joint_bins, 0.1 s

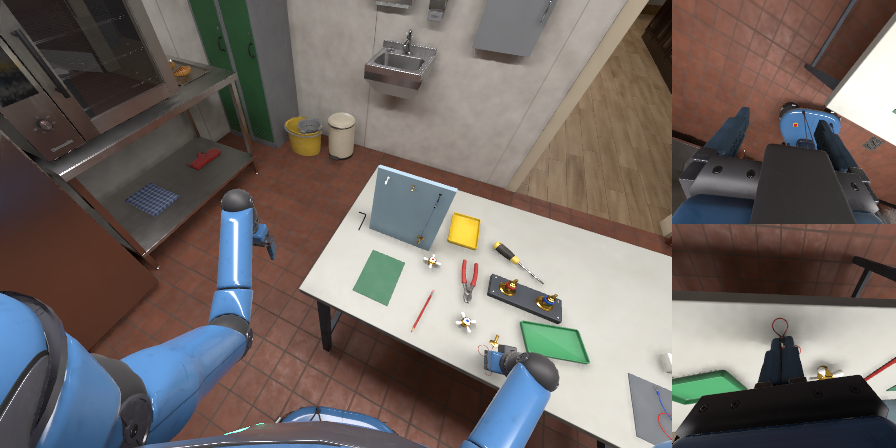R joints 39 -11 101 11 -74 -36, 369 -401 24, 32 -3 -95, 8 100 0, 5. L joints 14 21 88 0 -109 -14, 545 330 162, 0 0 -100, 0 -100 0, 94. Torso joints 795. Base. Camera 106 11 895, 62 10 -78, 15 -99 0

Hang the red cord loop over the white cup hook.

125 135 127 124 113 119 16 128 128 128 128 128 128 255 128 128 128 128
